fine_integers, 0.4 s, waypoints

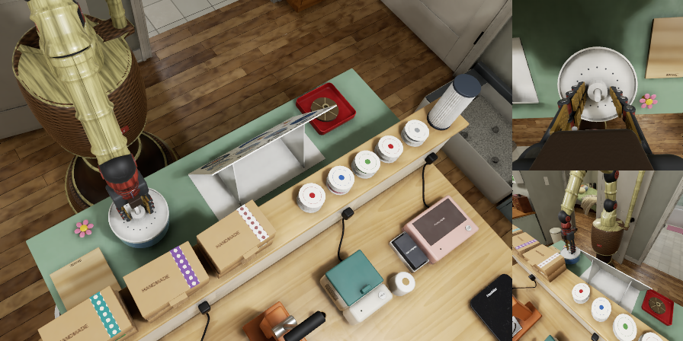R 509 -127 899, 1 0 -100, -12 -99 0, 52. Base. Camera 1018 -250 2114, -29 35 -89, 65 75 8
50853,-12705,89937,-31359,1883,-98,5187,0,0,0

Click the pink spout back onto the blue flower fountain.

50324,-13618,95659,-31375,1607,-181,6783,-1,7,0
